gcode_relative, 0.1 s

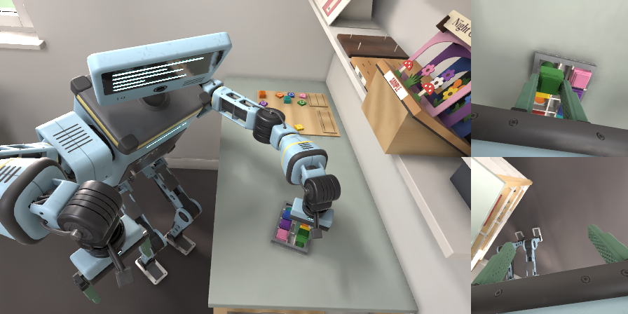R 466 -372 270, 0 0 -100, 0 -100 0, 110. L 675 80 79, -1 0 -100, -95 -31 1, 33. Base. Camera 782 -451 856, -42 58 -70, 78 63 5

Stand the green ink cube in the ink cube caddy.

T2 G91 G1 X0.8 Y0.8 Z-2.1 A-0.2 B-0.1 C0.0 S0.0
